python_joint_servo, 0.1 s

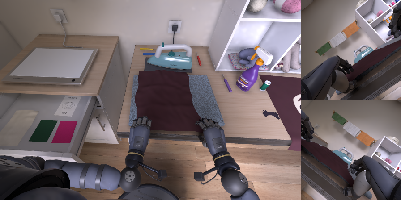R joints -18 30 -25 120 -44 -12 62, 442 -112 778, 67 31 -67, 61 28 74, 47, tips 11 6 124, 21 68 125, 4 69 125, -12 68 121, -28 70 109. L joints 9 36 -77 119 -71 -83 94, 398 105 772, 77 6 -64, -64 -5 -77, 27, tips 15 -26 124, 21 -67 125, 4 -68 125, -13 -69 122, -27 -70 109. Torso joints 630. Base. Head 15 52. Camera 115 18 1335, 60 16 -79, 26 -97 0
right.servo_j([-0.310, 0.527, -0.435, 2.098, -0.761, -0.204, 1.083])
right.gripper.move(0.047)
right.move_thumb(0.011, 0.006, 0.124)
right.move_index(0.021, 0.068, 0.125)
right.move_middle(0.004, 0.069, 0.125)
right.move_ring(-0.012, 0.068, 0.121)
right.move_little(-0.028, 0.070, 0.109)
left.servo_j([0.154, 0.630, -1.349, 2.085, -1.247, -1.441, 1.636])
left.gripper.move(0.027)
left.move_thumb(0.015, -0.026, 0.124)
left.move_index(0.021, -0.067, 0.125)
left.move_middle(0.004, -0.068, 0.125)
left.move_ring(-0.013, -0.069, 0.122)
left.move_little(-0.027, -0.070, 0.109)
torso.move(0.630)
base.move(0.000, 0.000, 0.000)
head.move(0.260, 0.909)

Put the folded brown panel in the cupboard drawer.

right.servo_j([-0.288, 0.458, -0.405, 2.027, -0.805, -0.122, 1.091])
right.gripper.move(0.031)
right.move_thumb(0.016, 0.026, 0.124)
right.move_index(0.021, 0.066, 0.124)
right.move_ring(-0.012, 0.065, 0.121)
right.move_little(-0.028, 0.067, 0.109)
left.servo_j([0.158, 0.634, -1.343, 2.086, -1.233, -1.435, 1.636])
left.gripper.move(0.022)
left.move_thumb(0.015, -0.030, 0.124)
left.move_index(0.021, -0.065, 0.126)
left.move_middle(0.004, -0.067, 0.125)
left.move_ring(-0.013, -0.062, 0.122)
left.move_little(-0.027, -0.064, 0.109)
torso.move(0.629)
